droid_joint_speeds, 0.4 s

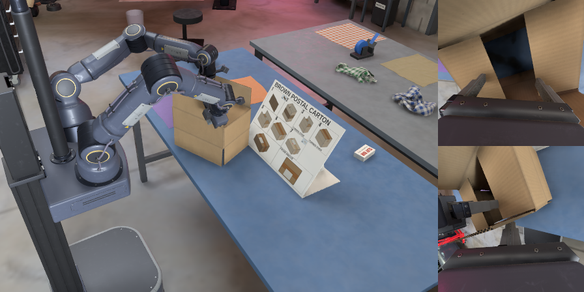R joints 15 33 14 96 11 48 -11, 505 -140 210, 8 58 -81, 0 -81 -58, 0. L joints -2 70 55 63 115 -89 -126, 553 -25 199, -3 0 -100, -1 -100 0, 110. Torso joints 569. Base. Camera -128 -1262 1083, 41 68 -61, 86 -51 1

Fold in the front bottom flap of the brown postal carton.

[0.36, -0.05, 0.20, -0.06, 0.09, 0.25, -0.67, 0.80, 0.00, 0.00, 0.00, 0.00, 0.00, 0.00, 0.00, 0.00, 0.000, 0.000, 0.000, 0.000]
